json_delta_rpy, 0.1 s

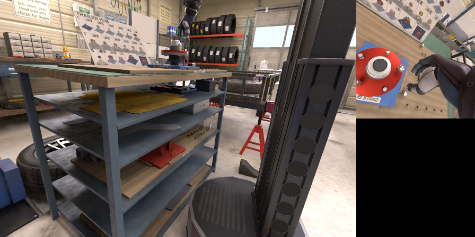R 413 -244 1028, -21 13 -97, 83 -50 -25, 28, tips 12 19 104, 20 60 105, 6 60 105, -9 34 55, -18 33 50. Base. Camera 131 707 891, 28 -91 -30, -95 -31 5

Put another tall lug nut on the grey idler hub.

{"arm": {"position": {"x": -5.1, "y": -3.1, "z": -0.8}, "rotation": {"roll": -0.9, "pitch": -1.2, "yaw": 3.6}, "grip": 0.36}}
